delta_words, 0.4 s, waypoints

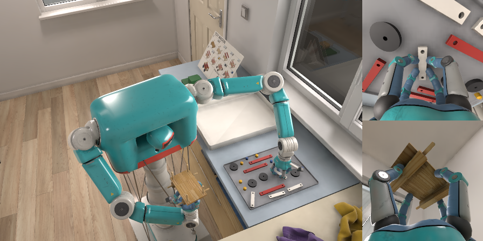R -33 900 591, 0 -100 1, 48 -1 -88, 93, tips 0 -53 123, 39 0 123, 0 53 123, -41 0 124. L 421 1187 853, 1 100 0, 0 0 -100, 23, tips 0 18 122, 18 0 122, 0 -18 122, -18 0 122. Base. Camera 1203, -4 68 73, 100 6 0

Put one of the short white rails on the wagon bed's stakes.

R right 0 close 15t500541489i451500471m500445480r549500472 L left 9 up 51 near 4 cw 2 close 16t500493497i488500494m500511495r511500495 B500500500
